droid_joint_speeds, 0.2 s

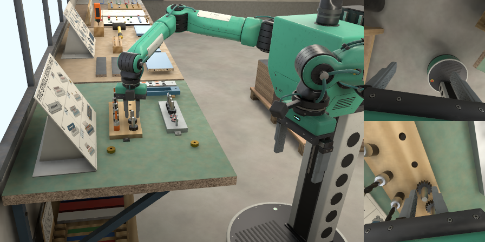R joints 98 46 -111 89 -84 75 -23, 642 -305 54, -1 0 -100, -90 43 1, 30. L joints -26 119 29 107 115 -83 29, 509 430 258, 0 0 -100, 0 -100 0, 110. Torso joints 620. Base. Camera 1015 911 675, -39 -80 -46, -91 42 4

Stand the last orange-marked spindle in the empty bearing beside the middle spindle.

[-0.01, 0.00, 0.00, -0.01, -0.01, -0.01, 0.00, 0.73, 0.00, 0.00, 0.00, 0.00, 0.00, 0.00, 0.00, 0.00, 0.000, 0.000, 0.000, 0.00]
